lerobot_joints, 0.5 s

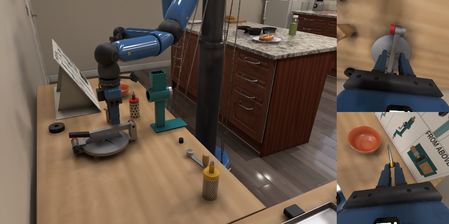R joints 2 -13 110 35 -68 100, 468 -114 106, 50 51 -70, 86 -40 33, 15. L joints 28 37 56 0 -93 -29, 579 481 105, 0 0 -100, 2 100 0, 34. Torso joints 814. Base. Camera 736 1292 532, -37 -82 -45, -91 41 -1
{"right_j1.pos": 2.4, "right_j2.pos": -12.6, "right_j3.pos": 110.5, "right_j4.pos": 34.9, "right_j5.pos": -67.7, "right_j6.pos": 100.2, "right_grip.pos": 16, "left_j1.pos": 28.0, "left_j2.pos": 36.9, "left_j3.pos": 55.7, "left_j4.pos": 0.1, "left_j5.pos": -92.9, "left_j6.pos": -29.2, "left_grip.pos": 36, "t1.pos": 814.5, "forward.pos": 0.0, "left.pos": 0.0, "turn_left.pos": 0.0}

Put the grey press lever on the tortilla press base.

{"right_j1.pos": 1.0, "right_j2.pos": -12.6, "right_j3.pos": 110.4, "right_j4.pos": 34.7, "right_j5.pos": -65.7, "right_j6.pos": 100.6, "right_grip.pos": 0, "left_j1.pos": 28.0, "left_j2.pos": 37.0, "left_j3.pos": 55.5, "left_j4.pos": 0.1, "left_j5.pos": -92.8, "left_j6.pos": -29.2, "left_grip.pos": 36, "t1.pos": 814.5, "forward.pos": 0.0, "left.pos": 0.2, "turn_left.pos": 0.0}
